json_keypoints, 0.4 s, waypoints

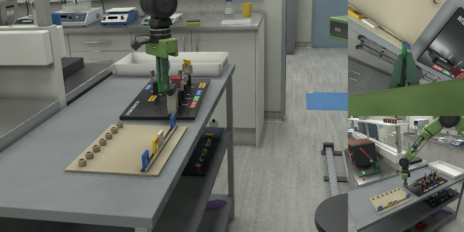R 941 150 163, 0 1 -100, 30 -95 0, 7. Base. Camera 1320 1566 546, -26 -91 -32, -95 29 -6
{"arm": {"points": [940.6, 149.0, 282.6, 936.7, 162.3, 162.6, 944.6, 136.9, 162.5]}, "base": [0.0, 0.0, 0.000]}

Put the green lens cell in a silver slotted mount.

{"arm": {"points": [872.6, 11.1, 282.9, 873.8, 21.3, 162.9, 872.5, 1.3, 162.9]}}
